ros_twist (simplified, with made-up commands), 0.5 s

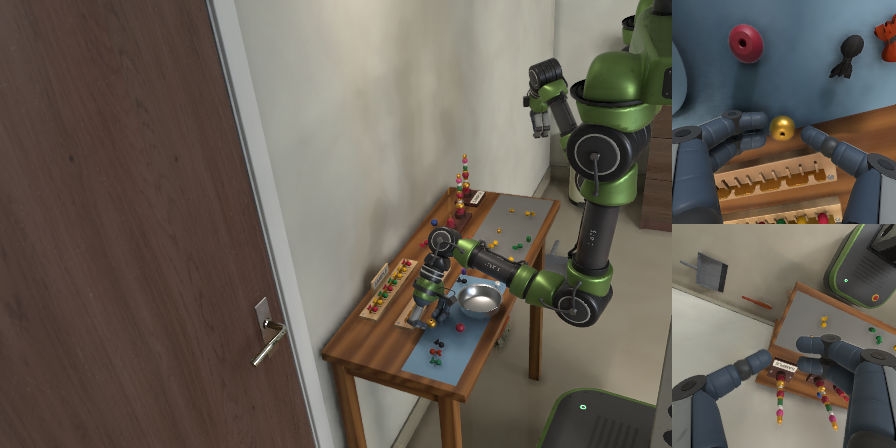R 422 -488 1028, 0 0 -100, -51 86 0, 24, tips 0 -21 129, 12 20 130, -12 20 131. L 472 242 802, 1 0 -100, 32 95 0, 33, tips 0 25 129, 12 -24 130, -12 -25 131. Base. Camera -116 1335 1880, 52 -68 -51, -83 -53 -15

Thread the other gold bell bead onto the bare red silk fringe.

right_twist: {linear: {x: 0.000, y: 0.000, z: 0.000}, angular: {x: 0.00, y: 0.00, z: 0.00}}
right_gripper: {position: 0.024}
right_thumb: {thumb_x: 0.000, thumb_y: 0.000, thumb_z: 0.000}
right_index: {index_x: 0.000, index_y: 0.000, index_z: 0.000}
right_middle: {middle_x: 0.000, middle_y: 0.000, middle_z: 0.000}
left_twist: {linear: {x: 0.000, y: 0.000, z: -0.003}, angular: {x: 0.00, y: 0.00, z: 0.00}}
left_gripper: {position: 0.025}
left_thumb: {thumb_x: 0.000, thumb_y: -0.009, thumb_z: -0.001}
left_index: {index_x: 0.000, index_y: 0.009, index_z: -0.001}
left_middle: {middle_x: 0.000, middle_y: 0.009, middle_z: -0.001}
cmd_vel: {linear: {x: 0.000, y: 0.000}, angular: {z: 0.000}}
